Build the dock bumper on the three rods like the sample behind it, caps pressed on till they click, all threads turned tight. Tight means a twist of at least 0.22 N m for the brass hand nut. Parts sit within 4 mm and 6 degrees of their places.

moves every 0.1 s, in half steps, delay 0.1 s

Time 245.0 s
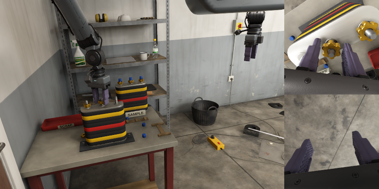C521 R648559523500600500570500571076e708456495 L451589466500600500402500521042e434459426

L500500500500386500460
L500500500500386500460
L500500500500394500460
L500500500500442500500
L500500500500498500466
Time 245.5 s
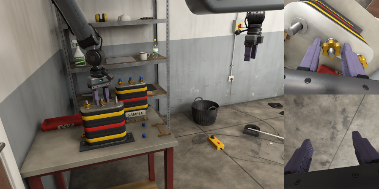C521 R648559523500600500570500571076e708456495 L451589466500600500430499428032e434459426

L500500500500548500500
L500500500500582500500
L500500500500602500500
L500500500500610500500
L500500500498612499500
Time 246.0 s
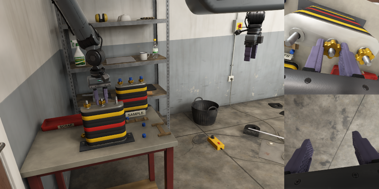C521 R648559523500600500570500571076e708456495 L451589466499600500401499484031e434459426

Re502500501 L500500500498614499500e501504496
L500500500500614500500
L500500500500614500500
L500500500498614499500
L500500500500614500500
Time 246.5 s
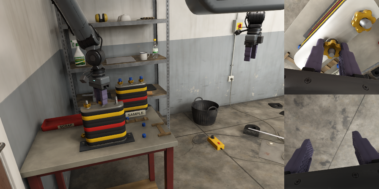C521 R648559523500600500570500571076e708456495 L451589466500600500440500580031e434459426

L500500500500614500500
L500500500498614499500
L500500500498614499500
L500500500500614500500
L500500500500614500500
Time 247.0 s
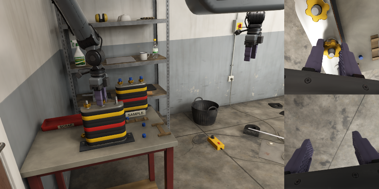C521 R648559523500600500570500571076e708456495 L451590466500600500543500590031e434459426

L500500500498614499500
L500500500500614500500
L500500500500614500500
L500500500500614500500
L500500500500614500500
